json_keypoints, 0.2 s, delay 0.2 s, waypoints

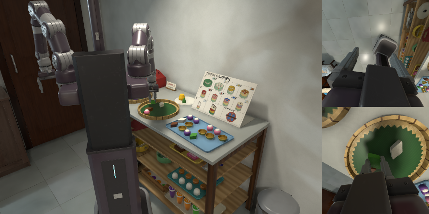R 442 -303 66, -1 0 -100, -2 -100 0, 30. L 314 365 269, 0 0 -100, 27 -96 0, 94. Base. Camera -1199 -86 790, 89 -15 -43, -18 -98 -3
{"right": {"points": [443.3, -303.4, 185.7, 442.1, -278.2, 65.7, 441.2, -328.3, 65.7]}, "left": {"points": [314.6, 365.1, 388.9, 329.3, 309.8, 269.0, 298.8, 419.7, 268.8]}, "base": [0.0, 0.0, 0.000]}

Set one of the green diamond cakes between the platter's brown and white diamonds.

{"right": {"points": [448.3, -302.2, 151.7, 448.2, -277.5, 31.7, 447.7, -327.2, 31.8]}, "left": {"points": [314.0, 364.8, 389.5, 328.8, 309.6, 269.6, 298.3, 419.4, 269.4]}, "base": [0.2, 0.1, 0.001]}
